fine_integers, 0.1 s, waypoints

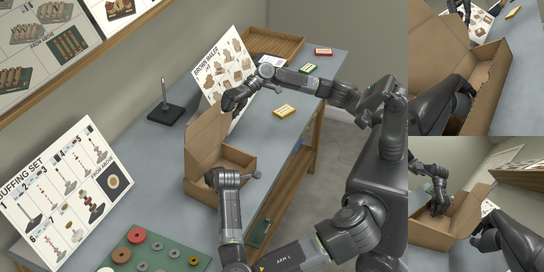R 604 -126 147, 18 53 -83, 26 79 56, 0, tips 15 38 125, 16 57 126, 6 44 75, -10 40 66, -21 39 60. L 515 93 17, 11 -10 -99, -71 69 -15, 0, tips 15 -41 123, 16 -56 126, 6 -43 74, -10 -40 66, -22 -39 60. Base. Camera -55 1043 1177, 43 -64 -64, -85 -52 -4
60408,-12612,14667,4588,28833,8731,0,1485,3797,12466,1631,5652,12582,633,4362,7475,-1039,3984,6618,-2104,3873,5960,51454,9289,1733,-11891,28344,-2106,0,1507,-4145,12274,1596,-5623,12576,608,-4347,7415,-987,-4009,6617,-2160,-3900,5975,0,0,0

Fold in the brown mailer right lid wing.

56494,-11980,14086,7584,27038,9369,0,1561,3773,12437,1582,5599,12487,707,4362,7430,-1055,4004,6623,-2060,3857,5953,51528,9169,682,-11918,28399,-1973,0,1491,-3536,12493,1640,-5696,12579,606,-4344,7418,-988,-4022,6602,-2119,-3911,5969,10,-25,-15
